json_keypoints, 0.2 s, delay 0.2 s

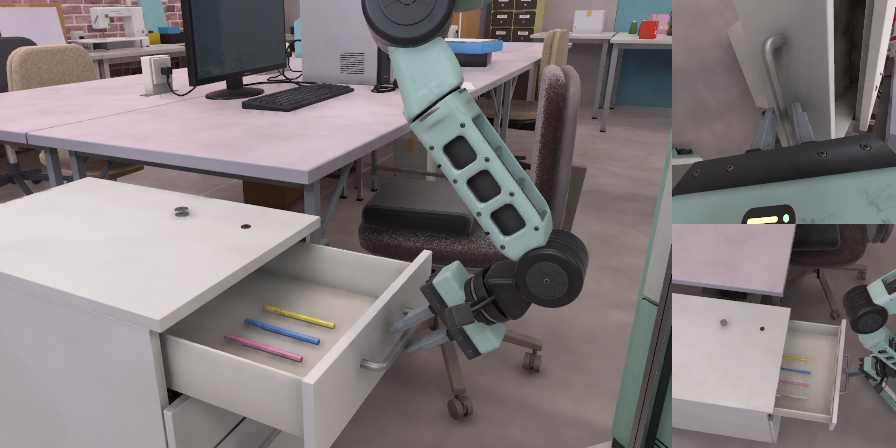R 541 -202 548, 55 -55 -63, 45 -45 78, 23. Camera 829 411 970, -27 -89 -36, -95 30 -1
{"arm": {"points": [474.7, -136.4, 623.4, 531.2, -192.6, 531.1, 550.2, -211.5, 564.1]}}

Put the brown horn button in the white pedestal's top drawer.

{"arm": {"points": [468.2, -129.5, 630.5, 523.1, -185.1, 536.8, 543.5, -205.1, 571.2]}}
